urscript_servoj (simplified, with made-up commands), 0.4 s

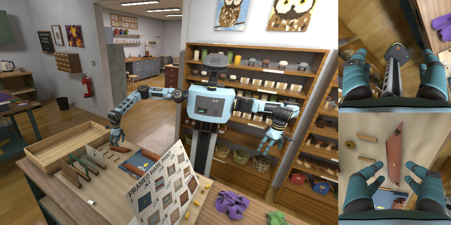R joints 38 93 -58 80 -84 71 -11, 363 -602 80, 0 0 -100, -100 3 0, 45, tips 19 -31 131, 19 31 131, -19 31 131, -19 -31 131. L joints 96 99 -82 132 -81 101 -14, 318 368 239, 0 0 -100, 67 -74 0, 112, tips 19 66 131, 19 -66 131, -19 -66 131, -19 66 131. Torso joints 748. Base. Camera 1188 1 787, -87 -24 -42, -28 96 4
right: servoj([0.6610, 1.6243, -1.0102, 1.4045, -1.4647, 1.2349, -0.1976])
right: rq_move(152)
right: set_thumb([0.019, -0.031, 0.131])
right: set_index([0.019, 0.031, 0.131])
right: set_middle([-0.019, 0.031, 0.131])
right: set_ring([-0.019, -0.031, 0.131])
left: servoj([1.6797, 1.7322, -1.4383, 2.3076, -1.4189, 1.7587, -0.2468])
left: rq_move(0)
left: set_thumb([0.019, 0.066, 0.131])
left: set_index([0.019, -0.066, 0.131])
left: set_middle([-0.019, -0.066, 0.131])
left: set_ring([-0.019, 0.066, 0.131])
set_torso([0.748])
set_base([0.000, 0.000, 0.0000])

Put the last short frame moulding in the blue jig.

right: servoj([0.6389, 1.5984, -1.0308, 1.3787, -1.4681, 1.1906, -0.2053])
right: set_thumb([0.019, -0.030, 0.131])
right: set_ring([-0.019, -0.030, 0.132])
left: servoj([1.6796, 1.7313, -1.4382, 2.3072, -1.4189, 1.7589, -0.2464])
